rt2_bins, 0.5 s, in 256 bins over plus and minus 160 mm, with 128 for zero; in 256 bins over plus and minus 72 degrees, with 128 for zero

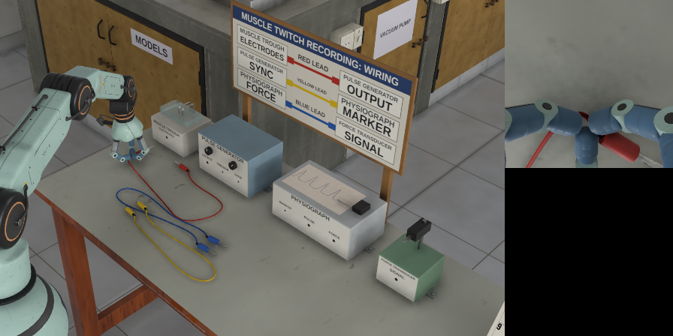R 580 362 14, 9 0 -100, 98 -17 9, 5, tips 0 -15 130, 9 4 133, -7 2 132. Base. Camera -457 -1175 1308, 57 57 -59, 71 -71 1

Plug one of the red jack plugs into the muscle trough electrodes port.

0 128 128 160 128 128 128 255 128 128 129 128 128 129 128 128 128 128 128 128
